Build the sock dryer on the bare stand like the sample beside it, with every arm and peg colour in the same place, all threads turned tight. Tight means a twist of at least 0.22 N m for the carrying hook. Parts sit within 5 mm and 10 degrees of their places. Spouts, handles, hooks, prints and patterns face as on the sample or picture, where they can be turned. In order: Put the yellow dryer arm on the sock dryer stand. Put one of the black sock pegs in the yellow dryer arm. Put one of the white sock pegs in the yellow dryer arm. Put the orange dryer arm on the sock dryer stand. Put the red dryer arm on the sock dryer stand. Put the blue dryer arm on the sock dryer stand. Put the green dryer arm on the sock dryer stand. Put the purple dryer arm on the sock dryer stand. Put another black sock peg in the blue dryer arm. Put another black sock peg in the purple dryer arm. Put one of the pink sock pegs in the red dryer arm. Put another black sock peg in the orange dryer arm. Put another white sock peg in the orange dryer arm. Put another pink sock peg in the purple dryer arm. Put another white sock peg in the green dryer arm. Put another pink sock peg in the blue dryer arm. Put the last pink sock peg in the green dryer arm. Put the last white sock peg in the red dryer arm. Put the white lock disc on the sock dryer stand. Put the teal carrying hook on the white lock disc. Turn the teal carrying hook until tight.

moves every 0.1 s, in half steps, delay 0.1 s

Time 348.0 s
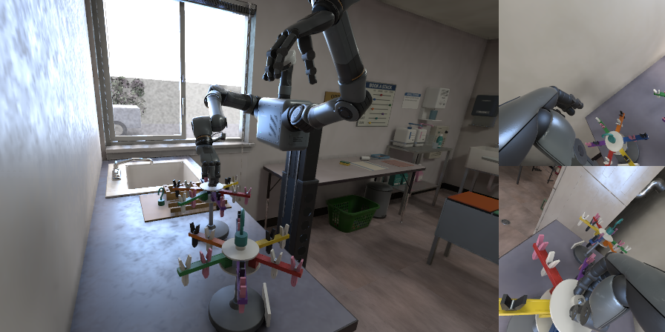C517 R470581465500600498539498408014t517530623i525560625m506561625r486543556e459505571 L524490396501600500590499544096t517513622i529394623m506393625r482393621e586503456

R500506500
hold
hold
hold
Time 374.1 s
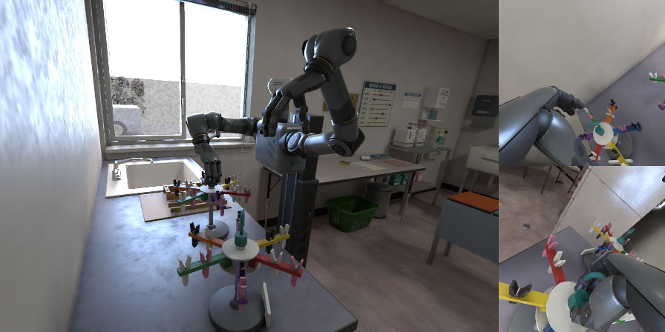C517 R469579466500600501555500416020t516530623i525567625m506565624r486563621e458541572 L524520396501600500590499544096t517513622i529394623m506393625r482393621e586533456

Rt505535484
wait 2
R502502499498520501500
R502506499498540501500e479482529
R501506497500554500500t507534485i498478492
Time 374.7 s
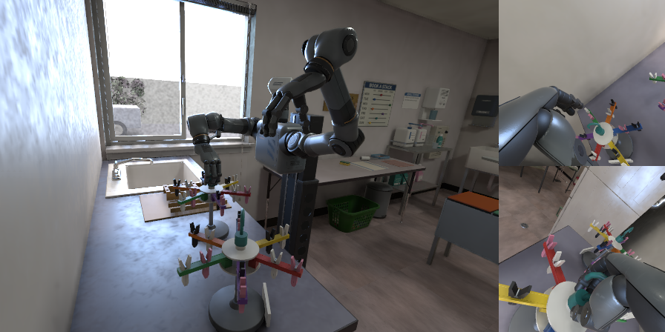C517 R469580466500600500550500413019t515530623i525566625m506565624r486562621e457541573 L525520396501600500590499544096t517513622i529394623m506393625r482393621e586533456

R501506497500560500500
R499506498500564500500
R499506498500566500500 L498502496
R499506498500568500500t508533486m500490497e512462496
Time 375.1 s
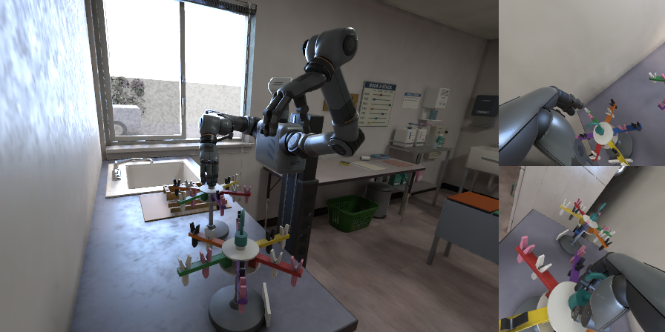C517 R470580466500600500508500400019t514530623i525566624m506566624r486562621e454534578 L525520396501600500590499544096t517513622i529394623m506393625r482393621e586533456

R499506498500566500500
R499506498500566500500
R499506498502566499500
R499506498502560499500t510532486i498479492e532482470
